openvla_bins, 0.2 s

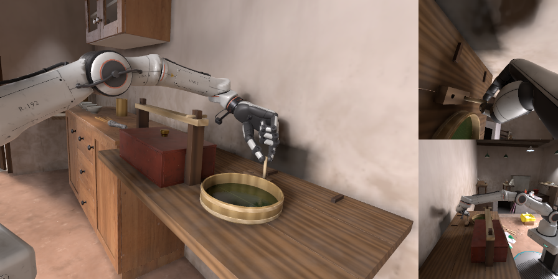R 181 53 771, 7 84 -54, 98 3 17, 0, tips 21 52 176, 23 78 178, 9 64 90, -14 60 80, -31 59 73. Base. Camera 307, 8 -97 -22

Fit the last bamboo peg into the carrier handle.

121 106 129 136 134 126 0 128 128 128 128 128 128 128 128 128 128 128 128 128 128 128 128 128 128
